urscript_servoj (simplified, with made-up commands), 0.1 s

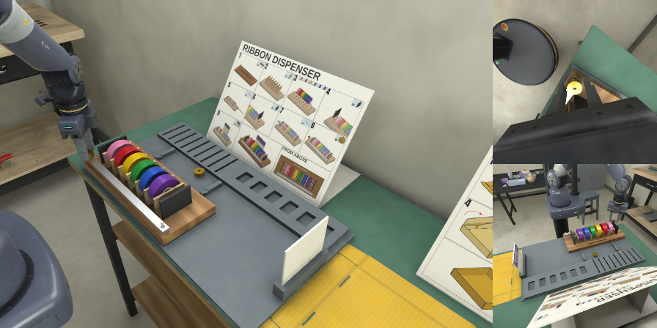R joints -43 43 96 0 42 -95, 373 291 67, 0 0 -100, 66 75 0, 35. Torso joints 539. Base. Camera 121 -549 637, 55 56 -61, 72 -70 1
servoj([-0.7485, 0.7452, 1.6683, -0.0037, 0.7271, -1.6653])
rq_move(173)
set_torso([0.539])
set_base([0.000, 0.000, 0.0000])

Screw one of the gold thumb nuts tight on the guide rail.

servoj([-0.7480, 0.7444, 1.6684, -0.0043, 0.7289, -1.6599])
rq_move(221)
set_base([0.000, 0.000, 0.0002])
